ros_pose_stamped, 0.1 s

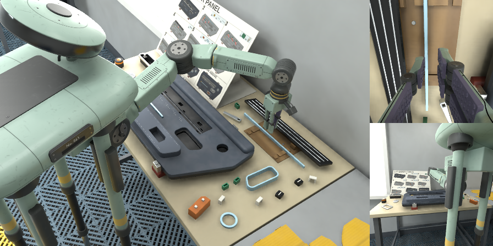R 698 -360 900, -1 1 -100, -95 32 1, 18. Base. Camera -319 -746 1903, 57 45 -69, 62 -78 0
pose: {position: {x: 0.6979, y: -0.3599, z: 0.9003}, orientation: {x: 0.582, y: -0.813, z: -0.006, w: 0.002}}
gripper: {position: 0.0180}
base: {forward: 0.0000, left: 0.0000, turn_left: 0.000}

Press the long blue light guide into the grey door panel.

pose: {position: {x: 0.7035, y: -0.3708, z: 0.8755}, orientation: {x: 0.582, y: -0.813, z: 0.000, w: 0.000}}
base: {forward: 0.0000, left: 0.0001, turn_left: 0.000}
